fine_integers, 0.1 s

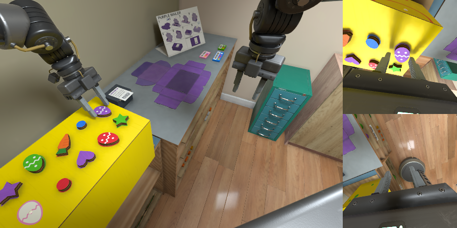R 437 -365 349, 0 0 -100, -81 -59 0, 50. L 580 80 281, -26 -27 -93, 72 -69 0, 50. Base. Head -18 47. Camera 127 -25 674, 65 -21 -73, -31 -95 0
43706,-36479,34880,27971,-14245,-17,5003,57979,7977,28111,27071,11569,-5264,5009,0,0,0,-3161,8171

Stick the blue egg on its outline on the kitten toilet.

43649,-36454,34918,27971,-14247,-7,5004,56889,8431,30295,27070,11569,-5257,5009,3,0,0,-3162,8171
